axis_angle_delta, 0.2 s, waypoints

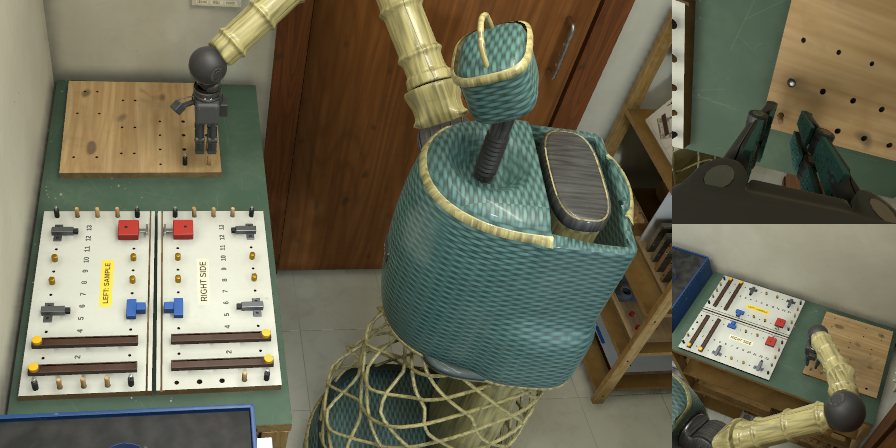R 633 -347 90, 0 0 -100, 16 -99 0, 30. Base. Camera 479 1203 1472, -9 -69 -72, -99 -1 14

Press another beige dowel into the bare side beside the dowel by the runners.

position: 1.0 -3.9 -0.5; rotation: -0.61 -0.29 -0.73 0.8
base: 0.0 0.0 0.0
